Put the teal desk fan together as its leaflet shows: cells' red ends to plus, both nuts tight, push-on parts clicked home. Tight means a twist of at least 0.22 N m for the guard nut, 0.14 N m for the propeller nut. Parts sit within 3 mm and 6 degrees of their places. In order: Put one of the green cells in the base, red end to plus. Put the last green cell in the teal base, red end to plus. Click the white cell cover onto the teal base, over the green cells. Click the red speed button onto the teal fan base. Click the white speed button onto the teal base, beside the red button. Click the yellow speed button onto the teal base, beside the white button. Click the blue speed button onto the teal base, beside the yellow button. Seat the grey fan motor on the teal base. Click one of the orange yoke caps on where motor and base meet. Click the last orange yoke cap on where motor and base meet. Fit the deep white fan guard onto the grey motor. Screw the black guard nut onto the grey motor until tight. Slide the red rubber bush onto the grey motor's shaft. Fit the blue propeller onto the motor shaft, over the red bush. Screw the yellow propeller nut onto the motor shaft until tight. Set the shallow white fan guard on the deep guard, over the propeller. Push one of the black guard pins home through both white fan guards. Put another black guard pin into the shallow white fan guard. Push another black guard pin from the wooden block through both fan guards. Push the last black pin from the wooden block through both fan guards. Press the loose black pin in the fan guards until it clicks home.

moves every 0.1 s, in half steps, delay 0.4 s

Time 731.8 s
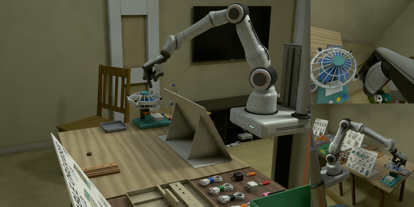C515 R494602739498600493404500529000t530563616i524571677m508562606r486557594l468555585e608497686

Rt500488497l501500500
Rt500496499
hold
hold
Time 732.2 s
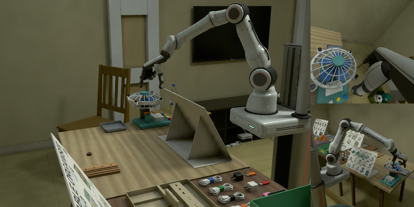C515 R494602739498600493404500529084t522496678i520641678m508562606r486557594l469555585e608497686

R504504500500502502500t500508501i500489502
R506512502498504504500t500512501i500483502
R508524507498508506500t500511501i500482502
R509530509497510508500t500511500i500486500
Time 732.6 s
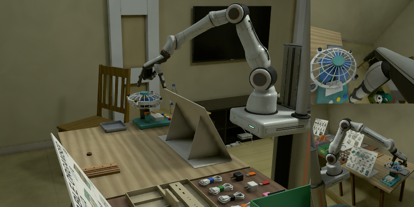C515 R494602739498600493404500529100t521484675i522649676m508562606r486557594l470555585e608497686

R510526507499510508500t500513500i500487500
R510516505t500512500i500488500
R506506502500504502500t500512500i500487496
Rt500512500i500488490
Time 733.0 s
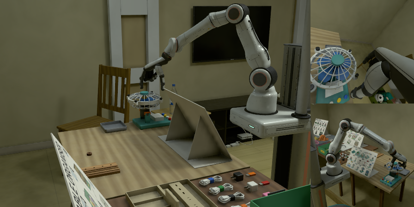C515 R495606741495600492406497533078t522497677i522630678m508562606r486557594l470555585e608497686

Rt500510499i501488482
Rt500509495i502489483
Rt500509488i502490490
Rt501509483i502490496
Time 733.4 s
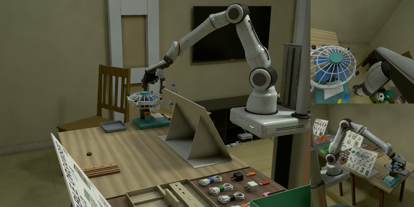C515 R496609742491599492407495538054t522512677i522612676m508562606r486557594l470555585e608497687

Ri500494499
R502498498t501508490i500495500
Rt502511495
hold
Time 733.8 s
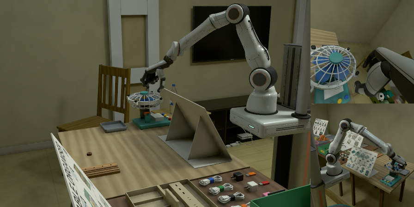C515 R496609742491599492407495538033t522526668i524598657m508562606r486557594l470555585e608497687

Rt500503500
Rt499501498i501493497m500500498r500500498l501500498
Rt500500499i500499500m501500500r500499500l501500500
Rt501503499i501497499l500500499
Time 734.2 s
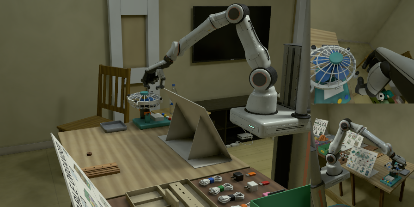C515 R496609742491599492407495538018t524537655i524592657m508562606r486557594l470555585e609497687

Rt501502501i500503501m500501501r500500501l500500501
hold
Ri499502500
R500500496
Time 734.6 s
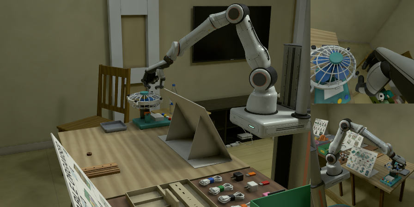C515 R496609742491599492407495538014t524540654i525590656m509561605r486557594l470555584e609497687

R497504488
R493510483
R493518485502498500500
R497522490
R498518494
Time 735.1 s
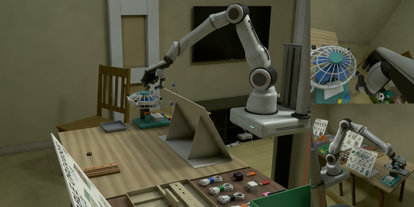C515 R495610741491599492407495538014t524542655i524591656m509562605r486557594l470555585e608498686

R500510496
hold
hold
hold
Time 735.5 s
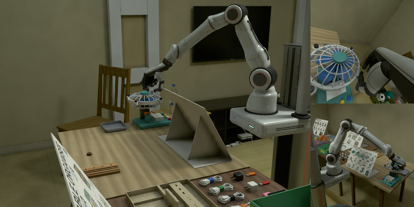C515 R494614739492599492407495537014t524542655i524591656m509562605r486557594l470555585e607498687

Rt500504500i500496500
R502498500t500505500
Rt500505500i501495500
Ri501495500
Rt500502500i501495500
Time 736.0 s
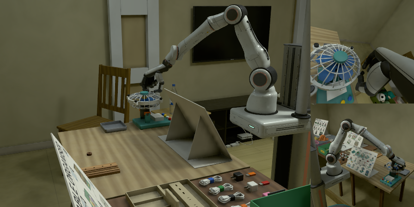C515 R494615739491599493407495537014t524542655i524591656m509562605r486557594l470555585e606499687

Rt500502500i500495500
Rt500503500i500495500
Rt500504500i500495500
Rt500499500i500499500
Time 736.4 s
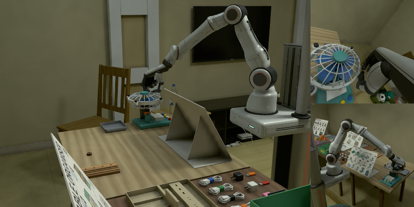C515 R494615739491599493407495537005t525547655i526585657m509562605r486557594l470555585e606499687

Rt500501498i500498498m500500499r500500499l501500499
Rt501503497i501496497m500500496r500500496l501500496
Rt501506497i501495497m500500495
Rm500500495r500500496l501501496
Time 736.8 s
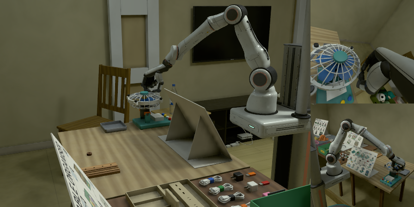C515 R494615739491599493407495537001t524549655i526581657m509562605r486557594l470555585e606499687

Rt501507498i501495499m500500496r500500496l501501496
Rm500500496r500500496
Rm500500496r500501496l500501497
Rt500507497m500500496r500501496l500501497
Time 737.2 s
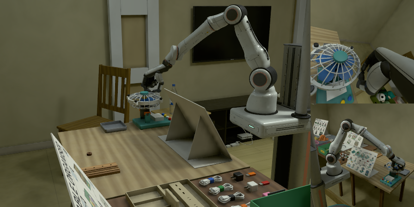C515 R494615739491599493407495537001t525549654i526580656m509562601r486557590l470556581e606499687

Rm500500496r500501496l500501497
Rm500500496r500501496l500501497
Rt501508496i501493497m500501497
Rt502512494i502490495m500501498r499502498l500501498
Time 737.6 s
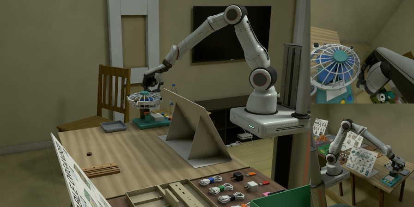C515 R494615739491599493407495537000t525549655i526580657m509562595r486557585l470557577e606499687

R504496498m500501498
Rt502514494i502489495r499502499
R504498498i501489495r500502499
R504500496
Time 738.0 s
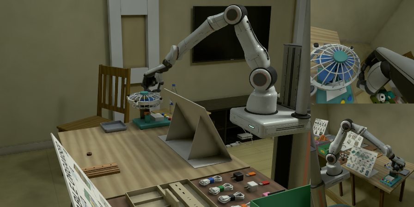C515 R494615739491599493407495537000t524550655i526580656m509563591r486558581l469558574e606499687

R504502498
R504504498
hold
hold
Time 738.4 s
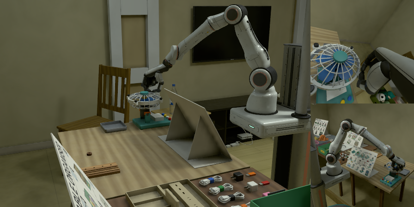C515 R494614739491599493407495537000t524550655i527579656m509564589r486561580l469559573e606498687

hold
hold
R502500496
R504496496
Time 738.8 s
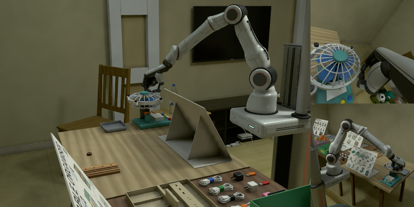C515 R494615739491599493407494537000t524551655i526579656m509564589r486561580l469559572e606498687

hold
R506500498
hold
R504502496
hold
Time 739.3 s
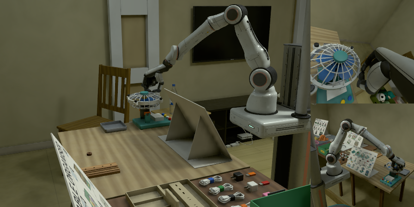C515 R494615739491599493407495537000t524551655i526579657m509564589r486561580l469559572e606498687

hold
hold
R504500498
R504498498
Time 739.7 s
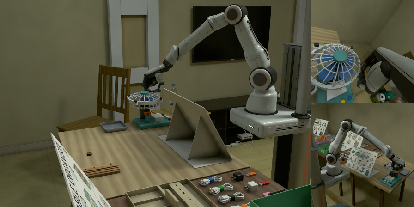C515 R494615739491599493407494537000t524551655i526580656m509564589r486561580l469559572e606498687

hold
R504498500
R504500500
R504502500
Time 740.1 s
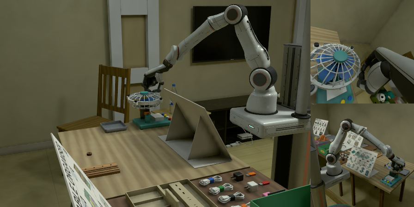C515 R494615739491599493407494537000t524551655i526579657m509564589r486561580l469559572e606498687

hold
R504502498
hold
R504502498
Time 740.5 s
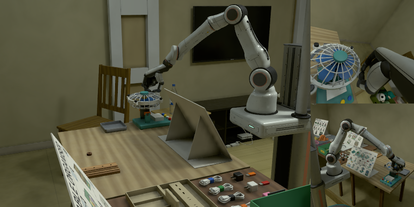C515 R494615739491599493407495537000t525551655i526579656m509564589r486561580l469559572e606498687

hold
hold
hold
R502502498
R500502498
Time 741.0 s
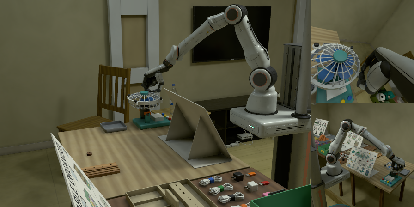C515 R494615739491599493407495537000t525551655i526579656m509564589r486561580l469559572e606498687

hold
R500502496
hold
R500500498
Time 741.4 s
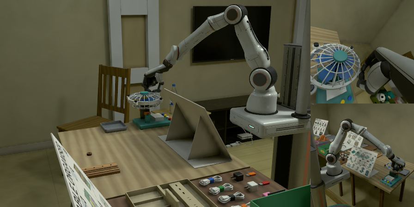C515 R494615739491599493407494537000t525551655i526579656m509564589r486561580l469559572e606498687

hold
hold
R500500498
hold
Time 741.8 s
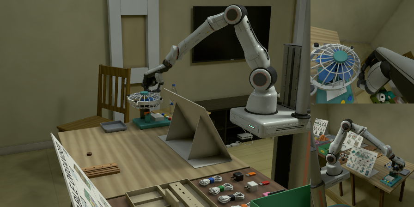C515 R494615739491599493407495537000t524551655i526579656m509564589r486561580l469559572e606499687

R500500500
hold
hold
R500500498
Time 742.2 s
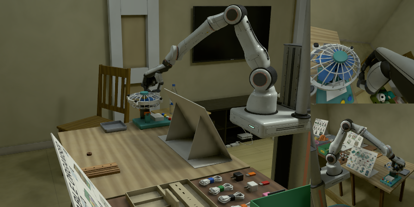C515 R494615739491599493407495537000t524551655i526579656m509564589r486561580l469559572e606499687

hold
hold
R500500500
R498500500
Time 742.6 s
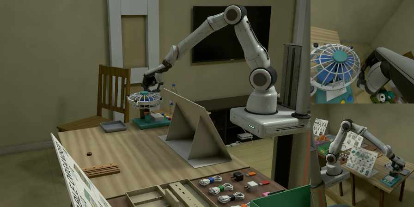C515 R494615739491599493407495537000t524551655i526579656m509564589r486561580l469559572e606499687

hold
hold
hold
Rt503519490i503484492
R500498500t503517491i503486492
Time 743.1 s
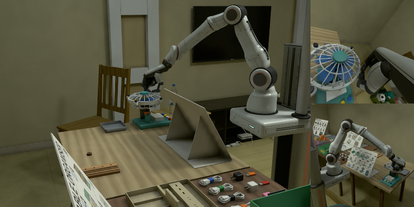C515 R494615739491599493407495537000t524551655i526579656m509564589r486561580l469559572e606499687

Rt501506498i501495498
Rt500499500i500501500
Rt500498500i500502500
Rt500498500i499502500
Rt500498500i499502500
Rt500495500i499507500m500499503r500499502l500499502
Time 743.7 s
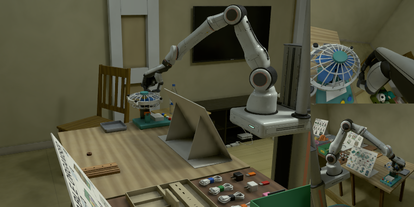C515 R494615739491599493407495537000t524551655i526579656m509564589r486561580l469559572e606499687

Rt500491500i499509500m500499508r500498506
Rm500499508r500498505l501497507
Rt500498500m500500509r500498509l501499505
Rm500500508l501499503
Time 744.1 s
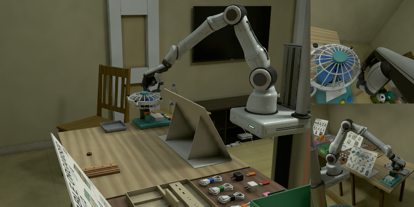C515 R493615739491599493407495537006t524546655i525583657m509563590r486561580l469559573e606499687

Ri500501500m500500507r500499507l500500502
Rt500501500m500500503r500500503l500500502
R502498498m500500502r500500502l500500502
R504498496l501500502
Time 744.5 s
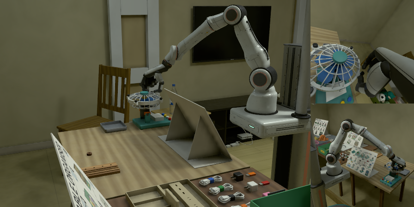C515 R493615739491599493407495537015t524540655i525591657m509562600r486558589l469557579e606499687

R506498496l501500502
R508496497l500500502
Rl500500502
R506498498l500499502
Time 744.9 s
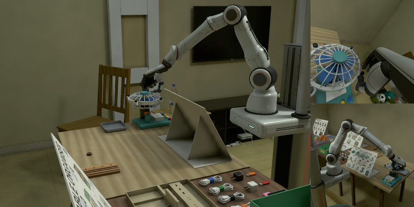C515 R493615739491599493407495537014t524541655i525592657m509562605r486557593l469556581e606499687

Rl501499501
hold
hold
hold
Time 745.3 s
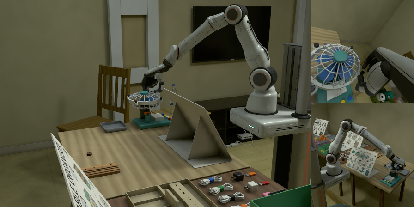C515 R494614739491599493407494537014t524542655i525592657m509562605r486557593l469556584e606498687

hold
R502498498
R502498496t500503500i500497500
Rt500505500i500495500
Ri501495500
Rt500503500i501494500
Rt500502500i501494500
Rt500502500i500494500
Rt500503500i500494500
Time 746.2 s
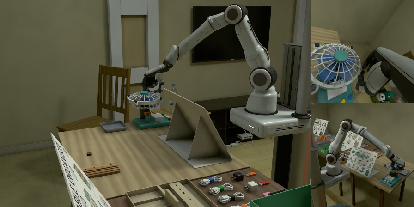C515 R495615738491599493407495537010t524544655i525589657m509562605r486557593l470555584e607498687

Rt500504500i501494500
Rt500504499i500499499
Rt500501498i500498498m499500499
Rt501503497i501496497m500500496r500500497l500501497
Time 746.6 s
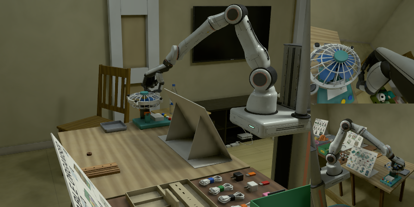C515 R495615738491599493407495537003t524547655i526582657m509562605r486557593l470555584e607498687

Rt501504498i501494497m500499495r500500496l501501496
Rt501505498m500500495r500500496
Ri501494497m500500495r500500496l501501496
Rt500504499i501496499m500500496r500500496
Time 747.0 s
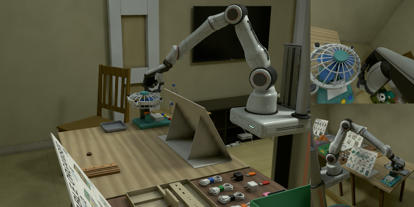C515 R495615738491599493407495537001t524549655i526580657m509562605r486557593l470555584e607498687

Rt500503499m500500496r500501496l500501497
Ri500497499m500501496r499501497l500501497
Rr499502498
Rm500500499
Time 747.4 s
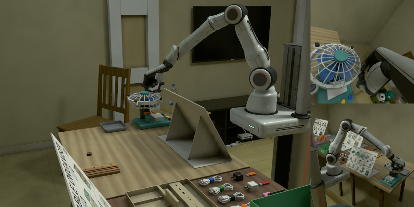C515 R495615738491599493407495537000t525549654i526579657m509562598r486557588l470557579e607498687

Rt500502499r500501500l501500500
Rt500501500i500499500r500499500l500500501
Rt500499500i500501500
Rt500499500
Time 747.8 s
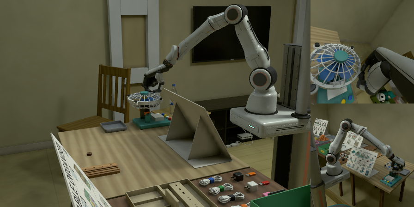C515 R495615738491599493407495537001t524549655i526579657m509563594r486558584l470558576e607498687

Rt500498500i500502500
Rt500497500i500503500l501500500
Rt500494500i499507500m500500502r500500502l501499501
Rt500496500i499508499m500500506r500500504l501498504
Rt500499500m500500508r500499506l501498504
Rm500500507r500500506l501498504
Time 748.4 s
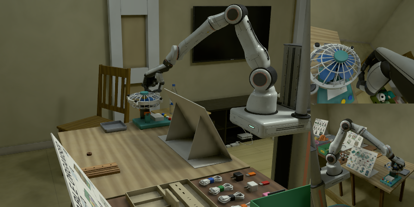C515 R495615738491599493407495537003t524547655i526581657m509562594r486558584l469558576e607498687

Rm499500503r500500503l501499503
R504498500m499500503r500500503
R504498502i500499500l500500502
R504498504m500500502l500500502
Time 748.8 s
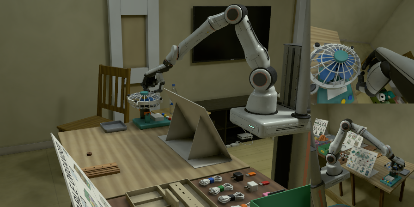C515 R495615738491599493407495537011t524543655i525589657m509562601r486557589l470556580e607498687

hold
R502498500m500500501
hold
Rt500505500i500495500
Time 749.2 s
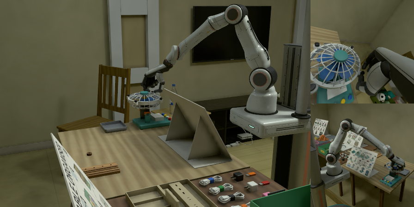C515 R495615739491599493407495537011t524544655i525590657m509562604r486557593l470555583e607498687

hold
Ri500495500
Rt500503500i501494500
hold
Rt500503500i501494500
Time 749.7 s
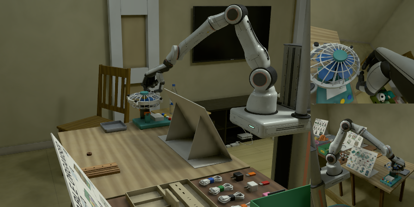C515 R495615739491599493407495537005t524547655i525586657m509561605r486557593l470555584e607498687

Rt500500499i500498499
Rt501502498i501497497m500500498r500500498l500501498
Rt501504497i501495496m500500495r500500496l501501496
Rt501505497r500500496
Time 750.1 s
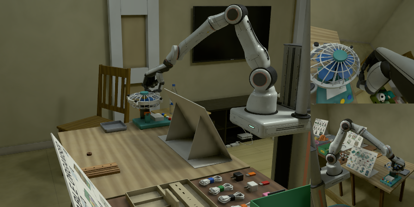C515 R495615739491599493407495537001t524549655i526582658m509561605r486557593l470555584e607498687

Rt500506498i500494498m500500495r500500496l501501496
Rm500500496r500500496l501501497
Rm500500496r500500496l501501497
Rt501506498m500500496r500501496l500501497
